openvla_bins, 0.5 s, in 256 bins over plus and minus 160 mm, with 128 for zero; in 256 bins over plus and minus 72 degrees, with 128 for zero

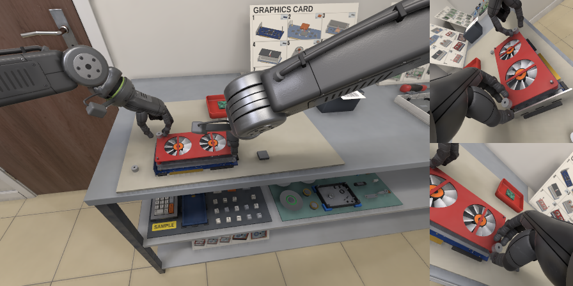R 43 10 442, 0 72 69, 3 -69 72, 18, tips 11 24 103, 20 54 105, 4 55 105, -9 35 47, -18 35 43. L -147 -27 480, -2 72 70, -93 24 -27, 21, tips 13 -22 105, 20 -56 106, 5 -56 106, -8 -34 50, -18 -33 45. Base. Camera 386, 0 -71 -71

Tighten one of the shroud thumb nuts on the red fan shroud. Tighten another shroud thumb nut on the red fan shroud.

129 128 129 129 56 56 67 128 127 129 128 128 128 129 129 128 128 127 132 128 128 130 129 128 127 128 55 57 70 128 128 128 128 128 128 128 128 128 128 128 131 128 129 131 128 128 128
